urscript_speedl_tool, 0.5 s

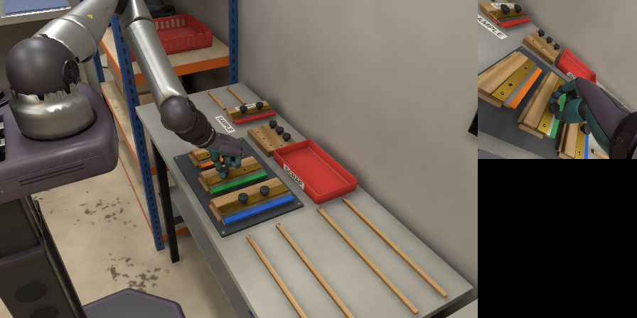R -37 647 796, 0 100 0, 89 0 46, 1, tips 1 35 125, 28 58 125, 6 45 69, -10 41 62, -22 41 56. Base. Camera 1552, 0 61 79, 100 0 0

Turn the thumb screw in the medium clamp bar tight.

speedl(in_tool([0.000, 0.000, 0.000, 0.00, 0.00, 0.00]), a=5)
rq_move(255)
set_thumb([0.012, -0.001, -0.004])
set_index([-0.010, 0.004, -0.001])
set_middle([0.000, 0.000, 0.000])
set_ring([0.000, 0.000, 0.000])
set_little([0.000, 0.000, 0.000])
set_base([0.000, 0.000, 0.000])
